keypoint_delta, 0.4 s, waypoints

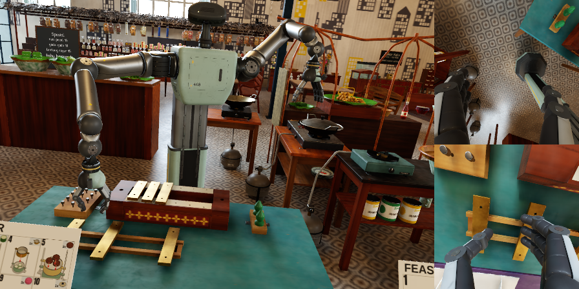R -405 605 1002, 1 100 -1, 97 -1 24, 49, tips 0 -34 145, 23 33 146, 0 33 147, -23 33 146. L 467 212 1518, 0 100 0, -93 0 -38, 126, tips 0 76 145, 23 -74 147, 0 -74 147, -23 -74 147. Base. Camera 1517, 3 31 95, 100 -9 0

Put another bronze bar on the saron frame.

R436540455491500517505500483t500500500i500499500m500499500r500499500 L500500500500500500500500500 B500500500
